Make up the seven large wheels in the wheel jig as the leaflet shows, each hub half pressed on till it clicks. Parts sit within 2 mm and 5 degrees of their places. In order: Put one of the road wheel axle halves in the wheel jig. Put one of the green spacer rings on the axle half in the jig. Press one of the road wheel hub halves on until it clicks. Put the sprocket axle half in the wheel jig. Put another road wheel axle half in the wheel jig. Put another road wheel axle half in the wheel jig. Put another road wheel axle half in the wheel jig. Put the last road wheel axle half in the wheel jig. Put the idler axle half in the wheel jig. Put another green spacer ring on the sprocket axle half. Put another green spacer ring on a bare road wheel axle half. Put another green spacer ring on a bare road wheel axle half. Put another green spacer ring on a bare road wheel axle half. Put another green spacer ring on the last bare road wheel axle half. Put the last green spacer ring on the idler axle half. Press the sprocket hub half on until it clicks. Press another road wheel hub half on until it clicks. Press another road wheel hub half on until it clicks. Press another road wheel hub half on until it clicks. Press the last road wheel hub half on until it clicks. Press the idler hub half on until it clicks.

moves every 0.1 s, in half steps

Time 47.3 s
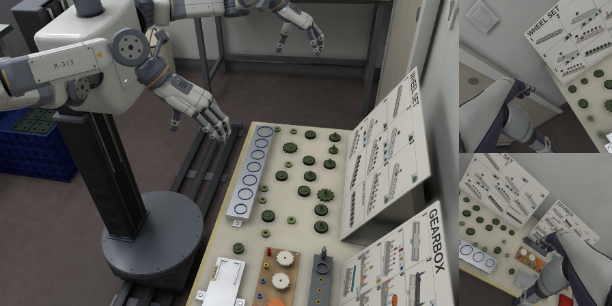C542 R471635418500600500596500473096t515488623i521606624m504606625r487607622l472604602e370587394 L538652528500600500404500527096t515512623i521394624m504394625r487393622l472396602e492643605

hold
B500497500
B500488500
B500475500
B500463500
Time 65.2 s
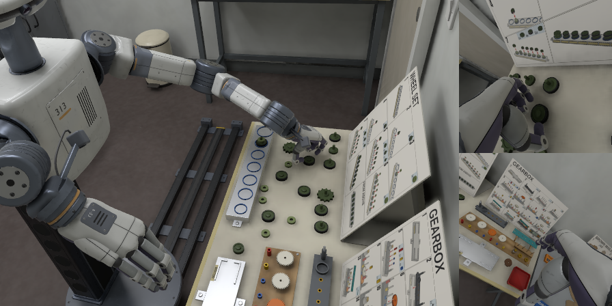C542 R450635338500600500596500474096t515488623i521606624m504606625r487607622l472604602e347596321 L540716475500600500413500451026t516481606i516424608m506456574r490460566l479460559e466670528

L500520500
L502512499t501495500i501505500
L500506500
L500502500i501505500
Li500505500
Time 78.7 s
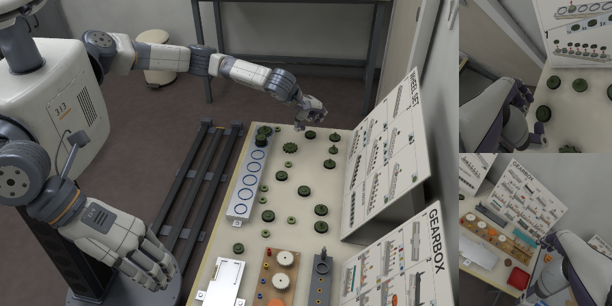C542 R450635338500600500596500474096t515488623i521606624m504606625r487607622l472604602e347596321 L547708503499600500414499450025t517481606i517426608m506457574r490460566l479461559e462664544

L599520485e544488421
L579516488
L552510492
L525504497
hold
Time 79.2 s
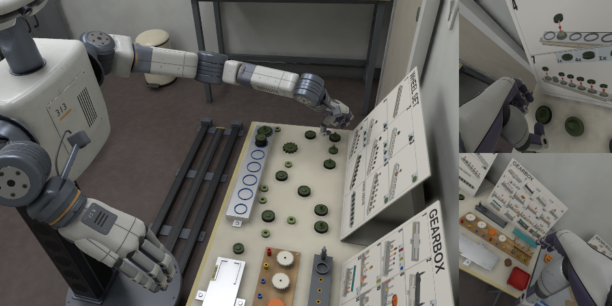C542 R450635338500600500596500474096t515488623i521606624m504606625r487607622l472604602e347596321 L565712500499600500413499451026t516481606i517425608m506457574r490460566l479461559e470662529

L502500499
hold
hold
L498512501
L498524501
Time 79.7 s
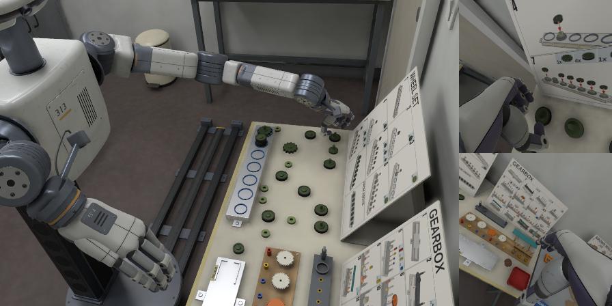C542 R450635338500600500596500474096t515488623i521606624m504606625r487607622l472604602e347596321 L565713500500600500413500451026t516481606i517425608m506457574r490460566l479461559e470662528

L498530501
L500530500
L500522500
L500512500t500496500i500505500
L500506500
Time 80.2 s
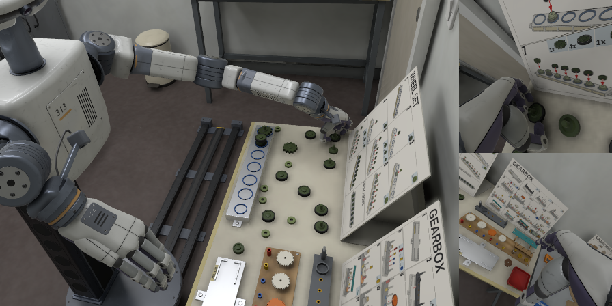C542 R450635338500600500596500474096t515488623i521606624m504606625r487607622l472604602e347596321 L565719500500600500413500451024t516481606i517426608m506457574r490460566l479461559e469664527

Li500505500
Lt501498500i501505500
Lt500501500i500502499
Lt500498499i501504498m500500498r500500498l500500498
Lt500493498i501507497m500500497r500500497l501500497
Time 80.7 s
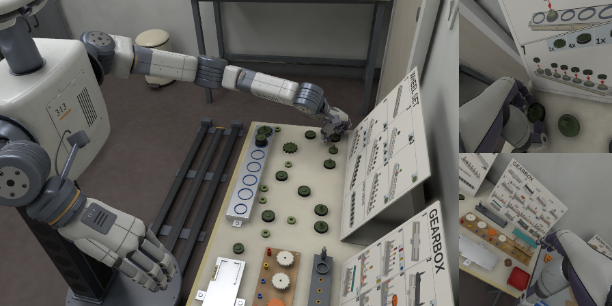C542 R450635338500600500596500474096t515488623i521606624m504606625r487607622l472604602e347596321 L565719500500600500413500451019t517478606i517432607m506457573r490460565l478461558e469665527

Lt500492498i501507497m500500497r500500497
L500498500t501491498i502510497m500500497r500500497l501499497
L498486501t501491497m500500497r500500497
L493470499500502500500m500500497r500500497l500500498
L472450494500510500500m500500497r500500497l500500498
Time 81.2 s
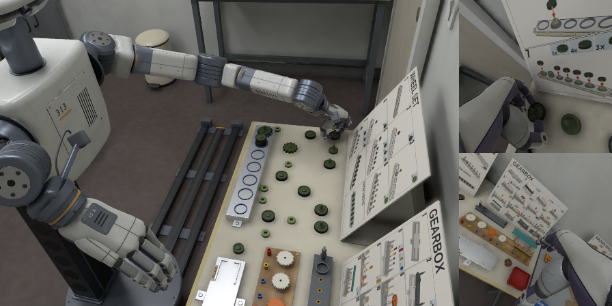C542 R450635338500600500596500474096t515488623i521606624m504606625r487607622l472604602e347596321 L564715500500600500412500452018t517477607i518431608m506456568r490460560l479460554e469664528

L447440483500518500500
L424450477500524500500m500500497r500499497l500499498e472494574
L409468473500528500500e465496575
L401486471499532503500
L398498470499532503500m500499498r500499499l500499499
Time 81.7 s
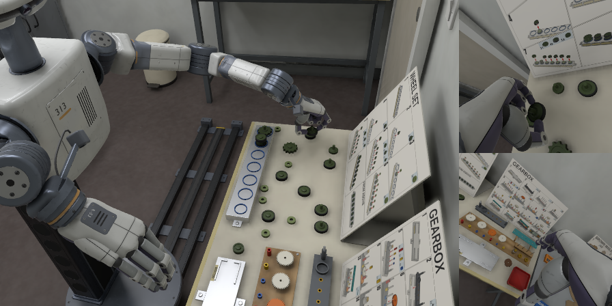C542 R450635338500600500596500474096t515488623i521606624m504606625r487607622l472604602e347596321 L542705493501600500403501474018t517477607i518431608m506456564r490459557l478459552e462663546

L399502471499532503500
L401502471499532503500
L401506471499532503500r499499499
L400512469501532502500
L401520471501532502500e471494536
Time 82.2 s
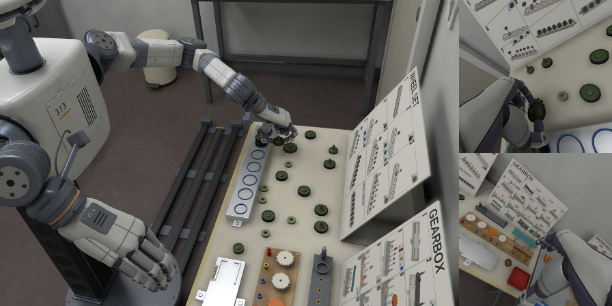C542 R450635338500600500596500474096t515488623i521606624m504606625r487607622l472604602e347596321 L516707485501600500400501502019t517477607i518431608m506455563r490458556l478458551e452664558

L406526472498530501500
L427524478498524501500
L453518485499516503500
L477510494501508502500
hold
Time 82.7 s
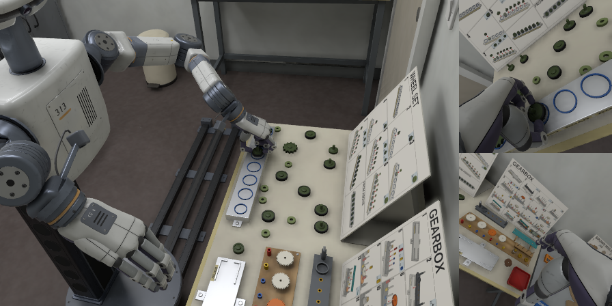C542 R450635338500600500596500474096t515488623i521606624m504606625r487607622l472604602e347596321 L502711481500600500402500518019t517477607i518431608m506455563r490458556l478458551e447664563

hold
hold
L500502500
L500506500
L500510500
L500512500
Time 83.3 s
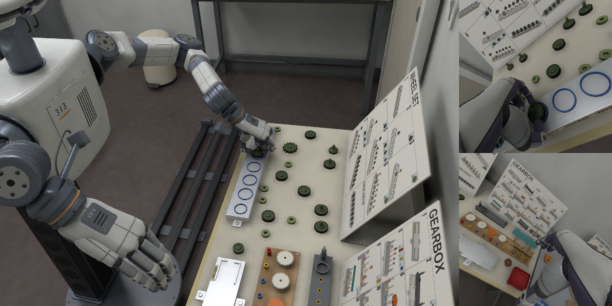C542 R450635338500600500596500474096t515488623i521606624m504606625r487607622l472604602e347596321 L502713481500600500402500518019t517477607i518431608m506455563r490458556l478458551e447664563

hold
hold
hold
Lt500495498i500505498
Lt500501500i500501500
Lt500502500i500498500
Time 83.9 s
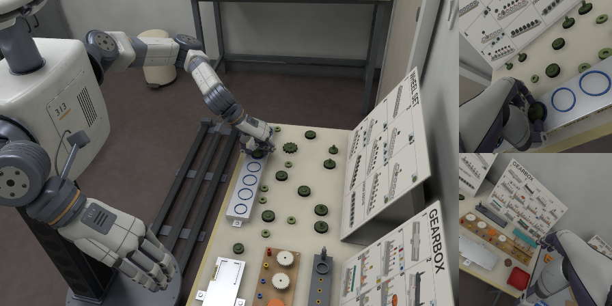C542 R450635338500600500596500474096t515488623i521606624m504606625r487607622l472604602e347596321 L502713481500600500402500518020t517478607i517431608m506455563r490458556l478458551e447664563

L501498502t499505500i500496500
L503486501t498505500i499493500m500501503r500501502l500501501
L508470498500502500500t499503500m500500506r501503503l500500503
L528456493500510500500t500500499i499498500m500500506r500501506l500501503
L552450488500518500500m500500506r500500504l501503504
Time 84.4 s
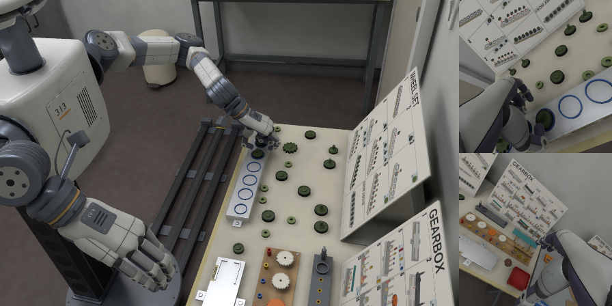C542 R450635338500600500596500474096t515488623i521606624m504606625r487607622l472604602e347596321 L506706480500600500403500523027t516482606i516424608m506456569r490460561l478459554e448663563

L578464482500526500500t500499500m500501505r500500503l501502505
L594488478500530500500r500500502
L601508479498532501500m500500502r500500502
L601518479498534501500r500500502l500500502e539498452
L601524479499534498500r500500502e539498448
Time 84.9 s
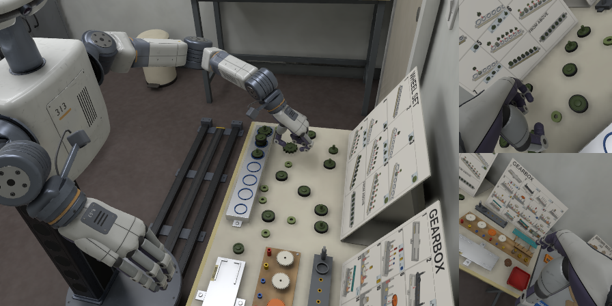C542 R450635338500600500596500474096t515488623i521606624m504606625r487607622l472604602e347596321 L531706475499600500413499549026t516481607i516425608m506456574r490460564l478461559e457661553

L600526478499532498500m500500501r500500502
L599526478499532498500
L597524479499532498500
L576520483501524497500
L550514489501516497500
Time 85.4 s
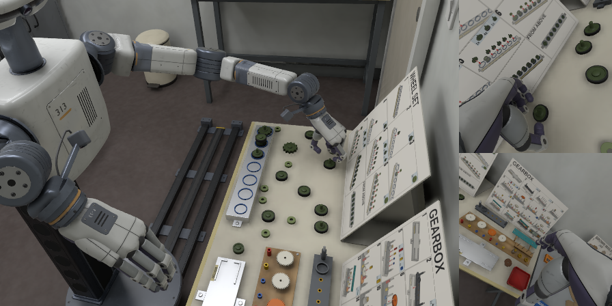C542 R450635338500600500596500474096t515488623i521606624m504606625r487607622l472604602e347596321 L554711470499600500428499570026t516481607i516425608m506457574r490460566l478461560e469661533

L524508495
L509502500499502498500
hold
hold
L498514501
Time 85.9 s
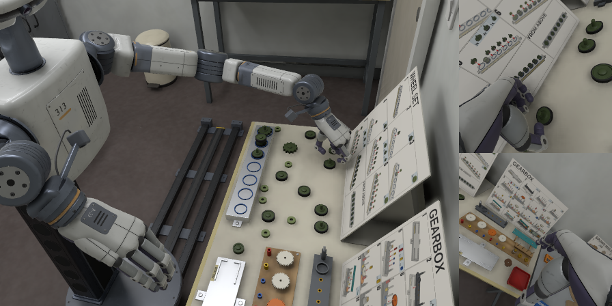C542 R450635338500600500596500474096t515488623i521606624m504606625r487607622l472604602e347596321 L556712470500600500430500571026t516481607i516425608m506457574r490460566l478461560e470661530

L498524501
L498530501
L500528500
L500524500
L499514498t501495500i501505500
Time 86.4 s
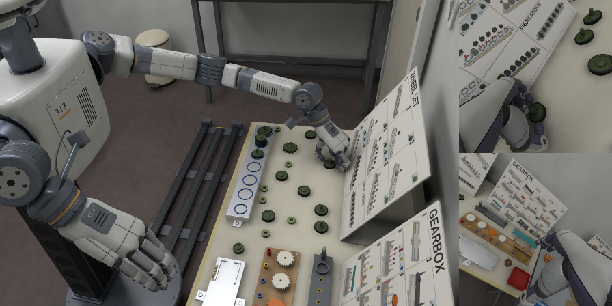C542 R450635338500600500596500474096t515488623i521606624m504606625r487607622l472604602e347596321 L556719470500600500430500571026t516481607i516425608m506457574r490460566l478461560e469663528

hold
L500502500i501505500
Li500505500
Lt500502499i500502499m500500499l501500499
Lt500498498i501505497m500500497r500500498l501500498
Lt500493497i501508496r500500497l501500497
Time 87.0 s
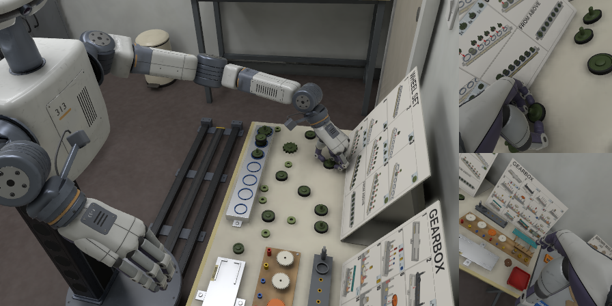C542 R450635338500600500596500474096t515488623i521606624m504606625r487607622l472604602e347596321 L556719470500600500430500571020t517479606i517431607m506456573r490460565l479461559e469664528

Lt500492498m500500497r500500497
L500496500t500491498i501509498m500500497r500500497l501500497
L498484501m500500497r500500497
L493466499i502510497m500500497r500500497l500500498
L470448499m500500497r500500497l500500498
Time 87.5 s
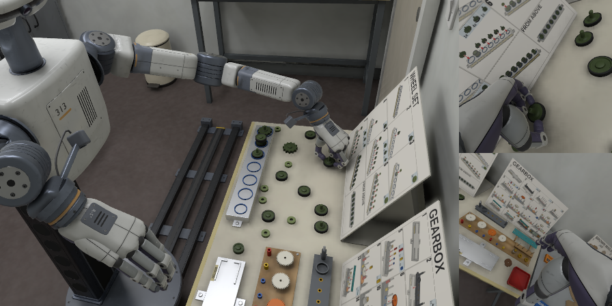C542 R450635338500600500596500474096t515488623i521606624m504606625r487607622l472604602e347596321 L555716470500600500430500571018t517477607i517431608m506456568r490460560l479461555e469663530

L443440497
L415458499m500500497r500499498l500499498e473488576
L401480497
L394496496
L393500495m500499498r500499498l500499499
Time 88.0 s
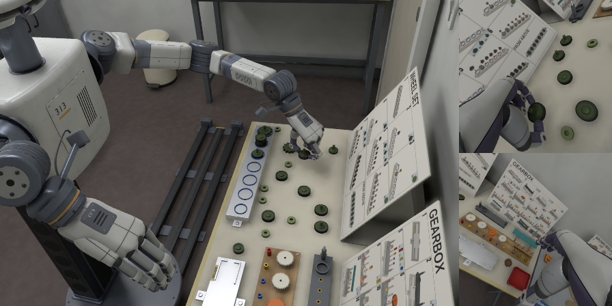C542 R450635338500600500596500474096t515488623i521606624m504606625r487607622l472604602e347596321 L534707469501600500430501571018t517477607i518432608m506456564r490459558l479460552e462661547

L393502495
L394502496
L394506496r499498499l500499499
L398510497
L420520497
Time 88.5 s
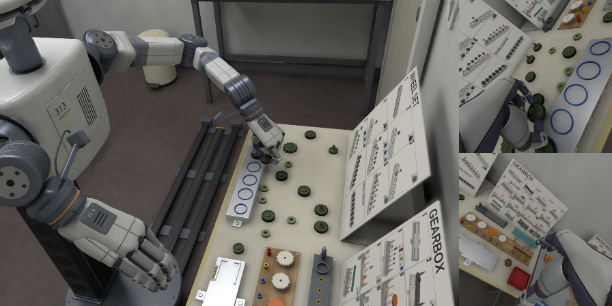C542 R450635338500600500596500474096t515488623i521606624m504606625r487607622l472604602e347596321 L506708468501600500430501571019t517477607i518431608m506455563r490457556l478458551e452662559

L445526498
L475520499
L493508499
hold
hold
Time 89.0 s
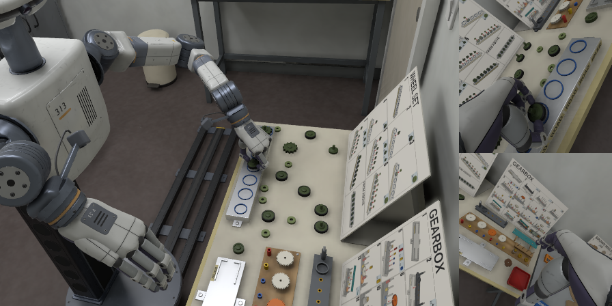C542 R450635338500600500596500474096t515488623i521606624m504606625r487607622l472604602e347596321 L499711467500600500430500571019t517477607i518431608m506455563r490457556l478458551e449663561

L500502500e504494500
L502506499
L503510501
L501510502
L500508500
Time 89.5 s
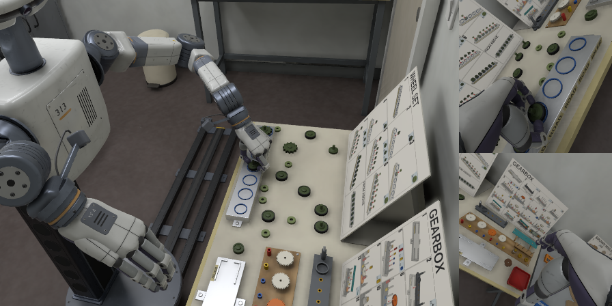C542 R450635338500600500596500474096t515488623i521606624m504606625r487607622l472604602e347596321 L499713467500600500430500571019t517477607i518431608m506455563r490457556l478458551e449663561

hold
hold
Lt501491496
Lt501493497i501507497
Lt500498499i500503499
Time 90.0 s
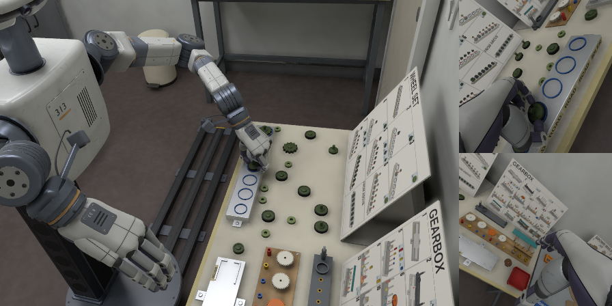C542 R450635338500600500596500474096t515488623i521606624m504606625r487607622l472604602e347596321 L499713467500600500430500571019t517477607i518431608m506455563r490457556l478458551e449663561

Lt499501500i500499500
L500500500t499504500i500497500
L500496500t499506500i500495500
L502474499t498505500i499494500m500501505r500502504l500502504
L506452495t500501500m500502507r500501504l500501503
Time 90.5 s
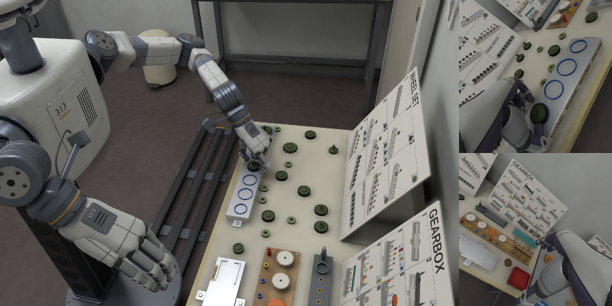C542 R450635338500600500596500474096t515488623i521606624m504606625r487607622l472604602e347596321 L499710467500600500430500571027t515483607i517425608m506456566r490458558l478459553e450663561

L523454478i499499500m500501507r500502507l501502505
L541474457m500500506r500500504l501500503
L563492438m500499504r500500503l500500503
L576502427r500500502l500500502
L580510423m500500501r500500502
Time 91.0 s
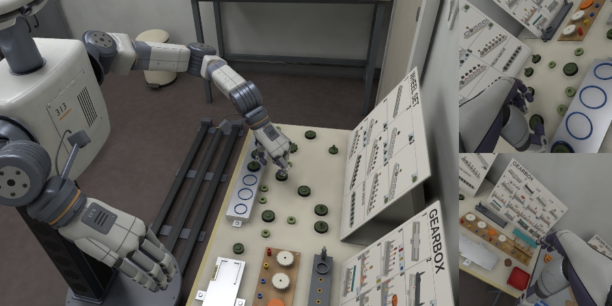C542 R450635338500600500596500474096t515488623i521606624m504606625r487607622l472604602e347596321 L514705453499600500430500571026t516482607i516425608m506456573r490459564l478460558e460664548

L580516423m500500501r500500502l501500501
L580518423l501500501
L580520423r500501501e537496397
L580518423l500501501e533490395
L577518426e526488394
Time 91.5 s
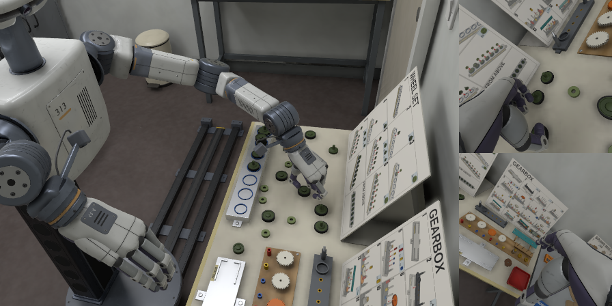C542 R450635338500600500596500474096t515488623i521606624m504606625r487607622l472604602e347596321 L535710433499600500430499571026t516482607i516425608m506456574r490460566l479461559e470665521

L559514442
L541510460
L521506483
hold
hold
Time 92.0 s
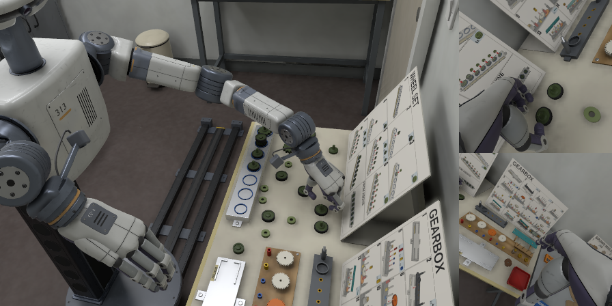C542 R450635338500600500596500474096t515488623i521606624m504606625r487607622l472604602e347596321 L542712426500600500430500571026t516482607i516425608m506456574r490460566l478461560e473663507

L500500500
L500502500
L500512500
L499524503
L498530501
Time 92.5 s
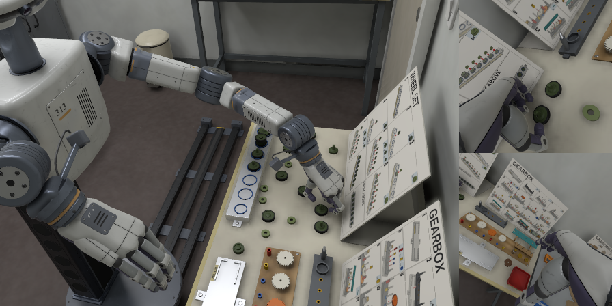C542 R450635338500600500596500474096t515488623i521606624m504606625r487607622l472604602e347596321 L542715426500600500430500571026t516482607i516425608m506456574r490460566l478461560e472664507

L498528501
L500522500
L500512500t501495500i501505500
L500506500
Li500505500
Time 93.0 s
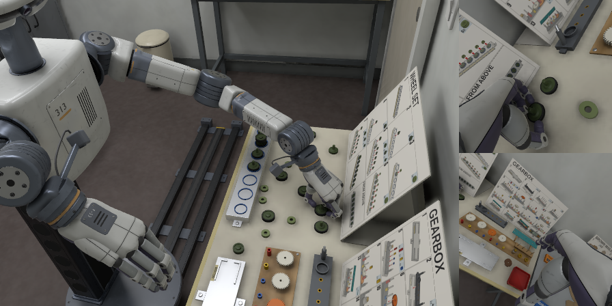C542 R450635338500600500596500474096t515488623i521606624m504606625r487607622l472604602e347596321 L542719426500600500430500571020t517478607i517429608m506456574r490460566l478461560e471666506

Li500505500
Lt499502499i500502499
Lt499498498i501505497m500500498r500500498l501499498
Lt500493497i501507496m500500497r500500497
Lt501492498m500500497r500500497l501500497
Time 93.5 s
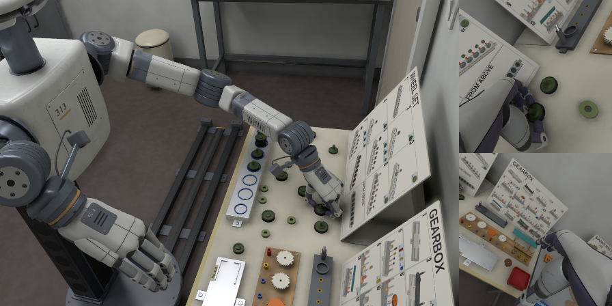C542 R450635338500600500596500474096t515488623i521606624m504606625r487607622l472604602e347596321 L542719426500600500430500571019t517478606i517431607m506456572r490460564l479460558e471666506

L500496500t501491498i502509498m500500497r500500497l500500498
L498484501m500500497r500500497l500500498
L495468503t500491497i501510497m500500497r500500497l500500498
L476452514i501510496m500500497r500500497l501499498
L454444529
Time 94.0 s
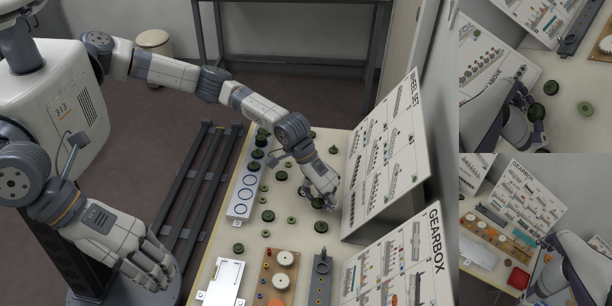C542 R450635338500600500596500474096t515488623i521606624m504606625r487607622l472604602e347596321 L539712428500600500430500571018t517477607i517431608m506456567r490460559l479460554e472665510

L432460542m500500497r500499497l500499498
L417480549e481504589
L413498554m500500497r500499498l500499498
L413502554
L410508553
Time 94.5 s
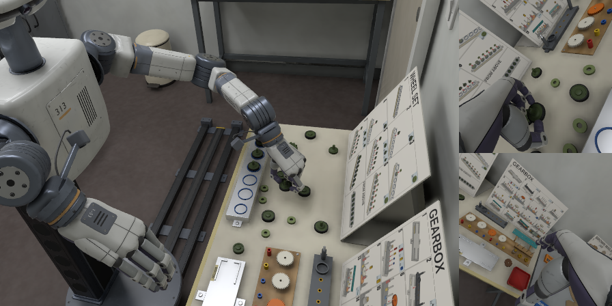C542 R450635338500600500596500474096t515488623i521606624m504606625r487607622l472604602e347596321 L517708441501600500430501571018t517477607i517431608m506456563r490459557l479458551e467666532

L410512553m500499499r500498499
L410516553
L416516550
L434512539
L457508526
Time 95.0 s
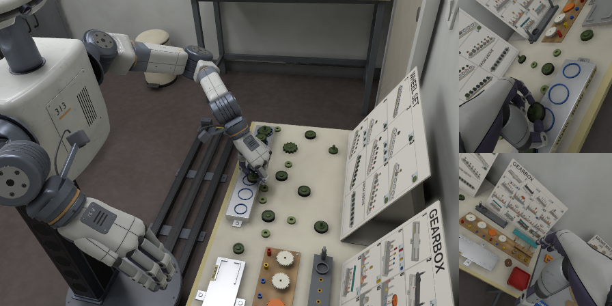C542 R450635338500600500596500474096t515488623i521606624m504606625r487607622l472604602e347596321 L497711453501600499430501571019t517477607i517431608m506455562r490457556l479458551e456668549

L479506512
hold
hold
L500504500
L500508500
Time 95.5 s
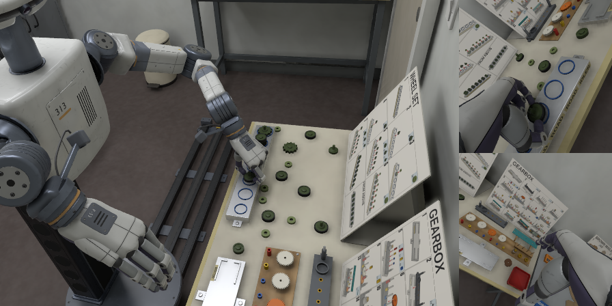C542 R450635338500600500596500474096t515488623i521606624m504606625r487607622l472604602e347596321 L495712454500600500430500571019t517477607i517431608m506455562r490457556l479458551e455668551

L500510500
L500512500
hold
hold
hold
Lt501495498i501505498
